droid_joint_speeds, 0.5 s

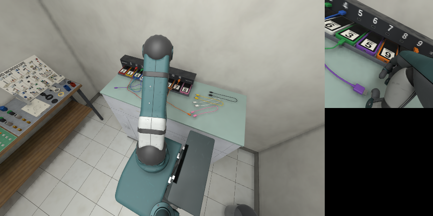R joints 72 39 124 -23 27, 246 -481 46, 30 -2 -95, -6 -100 0, 15, tips 17 26 106, 17 68 107, 6 43 74. Torso joints 863. Base. Head -66 55. Camera -32 108 784, 23 -52 -82, -91 -41 0

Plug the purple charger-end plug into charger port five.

[-0.09, 0.27, -0.13, -0.18, 0.09, 0.84, 0.000, 0.000, 0.000, 0.000, 0.000, 0.000, 0.000, 0.000, 0.000, 0.000, 0.000, 0.000, 0.000, 0.00, 0.00]
